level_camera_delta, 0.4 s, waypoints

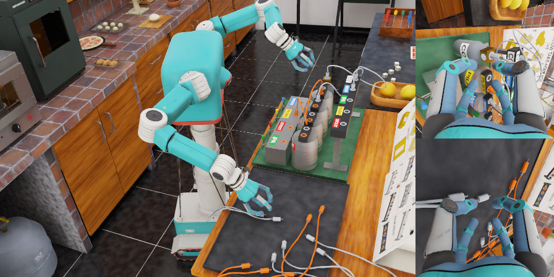R 81 1062 1019, 61 79 -11, 43 -44 -79, 36, tips 0 -25 123, 25 0 123, 0 25 124, -25 0 123. L 359 900 1709, 68 71 -20, 72 -56 41, 36, tips 0 25 123, 25 0 123, 0 -25 123, -25 0 123. Base. Camera 1138, -7 59 80, 99 11 0

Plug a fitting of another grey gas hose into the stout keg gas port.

R479500495500503500501t500500500i500500500m500500500r500500500 L500500516500497500501t500500500i500500500m500500500r500500500 B500497532
